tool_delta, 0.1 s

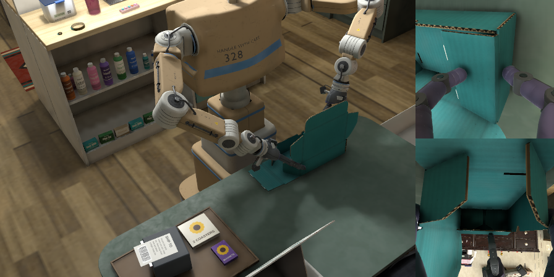R 186 1144 1256, 67 63 39, -50 0 87, 126, tips 0 -76 145, 0 74 146. L 347 1126 1372, -27 90 -35, 79 42 45, 38, tips 0 28 146, 0 -28 146. Base. Camera 1196, -6 64 77, 100 9 0

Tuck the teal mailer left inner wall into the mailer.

R501500500500500500493t500502501i500497501 L501501509473498505498t500498500i500501500 B500500500
